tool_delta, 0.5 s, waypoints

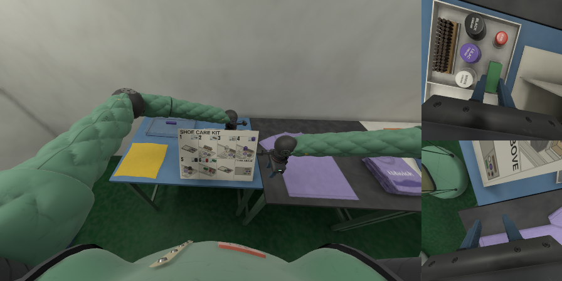R 308 660 367, 0 100 0, 4 0 100, 46. L 150 719 626, 20 98 -1, -5 0 -100, 24. Base. Head 0 48. Camera 774, 0 75 66, 100 0 0

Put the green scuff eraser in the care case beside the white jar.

R499500500 L500500508500485500476 B500500500
